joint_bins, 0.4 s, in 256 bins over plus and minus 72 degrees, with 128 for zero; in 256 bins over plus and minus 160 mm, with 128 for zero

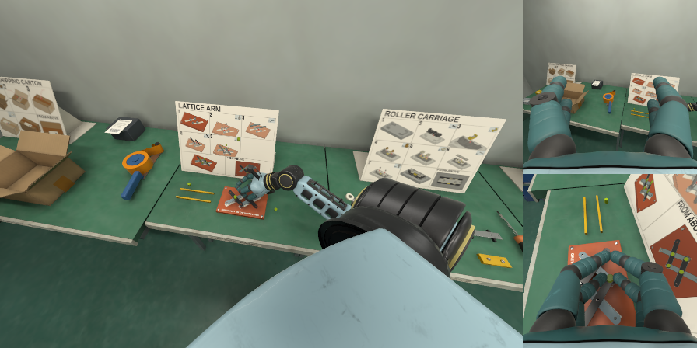R joints -21 28 4 121 52 -51 59, 455 -223 67, 65 45 -62, 57 -82 0, 0, tips 19 -6 131, 19 7 130, -19 12 132, -19 -12 131. L joints 15 47 59 126 -78 87 -99, 377 376 540, 84 -55 -7, -55 -84 -1, 112, tips 19 66 131, 19 -66 131, -19 -66 131, -19 66 131. Torso joints 713. Base. Head -38 51. Camera 111 -46 628, 49 -39 -78, -62 -78 0

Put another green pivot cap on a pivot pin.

128 128 127 127 128 129 127 0 128 128 128 128 128 128 128 128 128 128 128 128 128 128 128 128 128 128 128 255 128 128 128 128 128 128 128 128 128 128 128 128 128 128 128 128 128 128
